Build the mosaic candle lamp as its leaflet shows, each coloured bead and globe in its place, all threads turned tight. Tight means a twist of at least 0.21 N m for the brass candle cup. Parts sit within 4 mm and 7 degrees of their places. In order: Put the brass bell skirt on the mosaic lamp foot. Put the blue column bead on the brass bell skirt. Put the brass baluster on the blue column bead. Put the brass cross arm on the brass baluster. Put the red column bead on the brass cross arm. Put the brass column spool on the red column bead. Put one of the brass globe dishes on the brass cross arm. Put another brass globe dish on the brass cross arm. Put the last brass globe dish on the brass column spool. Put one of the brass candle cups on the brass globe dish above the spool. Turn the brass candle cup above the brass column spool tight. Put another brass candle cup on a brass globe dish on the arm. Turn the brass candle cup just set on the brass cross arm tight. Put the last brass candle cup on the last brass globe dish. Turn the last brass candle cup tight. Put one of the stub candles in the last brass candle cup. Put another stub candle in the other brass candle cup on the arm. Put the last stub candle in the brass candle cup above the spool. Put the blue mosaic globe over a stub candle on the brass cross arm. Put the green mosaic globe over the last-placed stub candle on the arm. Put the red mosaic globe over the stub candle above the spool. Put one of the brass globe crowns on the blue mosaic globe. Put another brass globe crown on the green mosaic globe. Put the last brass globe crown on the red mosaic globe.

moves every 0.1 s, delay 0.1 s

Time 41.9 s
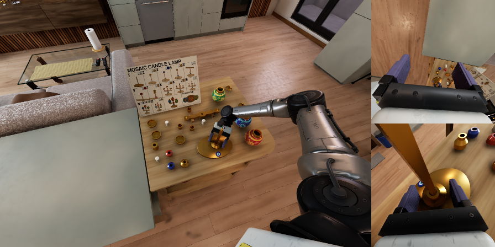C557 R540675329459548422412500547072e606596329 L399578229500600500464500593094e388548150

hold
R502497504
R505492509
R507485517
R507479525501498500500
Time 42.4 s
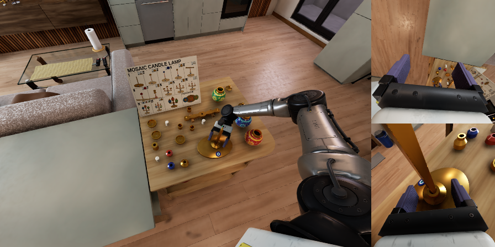C557 R541673331459548422412500547074e607594329 L399578229500600500464500593094e388548150

R495481527502495500483
R474489522502491499500e470501514
R456496514503488498500e456508517
R448498508504485498500e450510515
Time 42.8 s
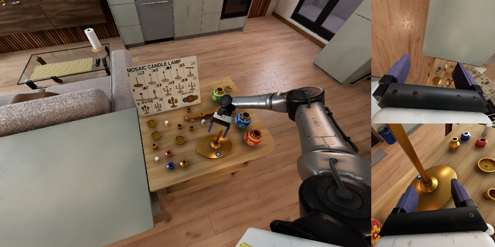C557 R536666341467550420408500538074e596595334 L399578229500600500464500593094e387548150

R449500497505484499500e452509512
R451501484505484499500e457506509
R456501472505485499500e466504506
R461501463505485499500e473502503
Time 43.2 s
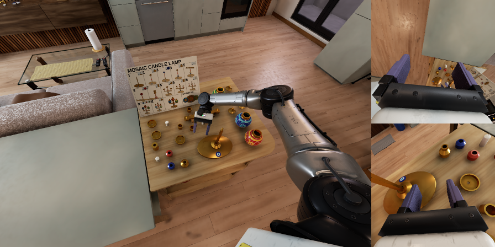C557 R514666338487556418401500516057e578598338 L399579229500600500464500593094e388548150

R465501459505486500500e473502503
R466501458505486500500
R465500459505486500500
R465500458504486501500
